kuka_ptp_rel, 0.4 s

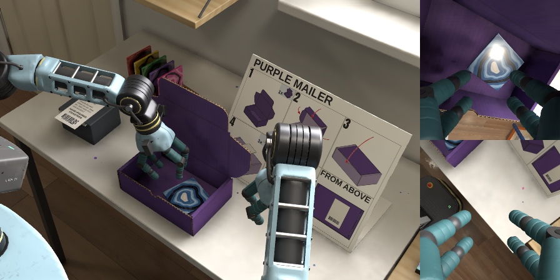R joints 138 66 -99 92 -62 109 -107, 430 -326 265, 16 20 -97, 77 -64 0, 43, tips 19 -30 131, 19 30 131, -19 30 131, -19 -30 131. L joints 123 21 -111 91 -59 66 -1, 489 -7 99, 12 -25 -96, 42 -86 28, 44, tips 19 30 131, 19 -30 131, -19 -30 131, -19 30 131. Torso joints 454. Base. Camera -134 -631 1061, 55 45 -70, 63 -78 0

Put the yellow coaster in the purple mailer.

R: GRIP(43.5)
L: PTP_REL {A1 0.57, A2 -0.04, A3 0.93, A4 -0.89, A5 0.61, A6 1.50, A7 -0.29}
L: GRIP(44.5)
